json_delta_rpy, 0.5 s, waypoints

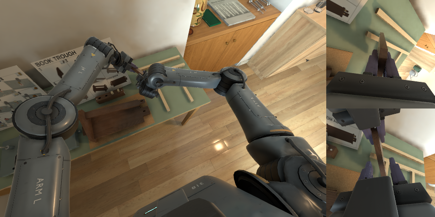R 633 -72 167, 81 -5 -58, 31 -81 50, 44. L 715 -43 163, 18 -47 -86, 31 -81 50, 18. Base. Camera 211 -22 703, 33 -14 -93, -39 -92 0

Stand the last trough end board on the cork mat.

{"right": {"position": {"x": 52.6, "y": -2.2, "z": -36.7}, "rotation": {"roll": 0.1, "pitch": -0.1, "yaw": 0.6}}, "left": {"position": {"x": 0.3, "y": 0.0, "z": 0.8}, "rotation": {"roll": -0.2, "pitch": 0.1, "yaw": 0.0}, "grip": 0.00}}
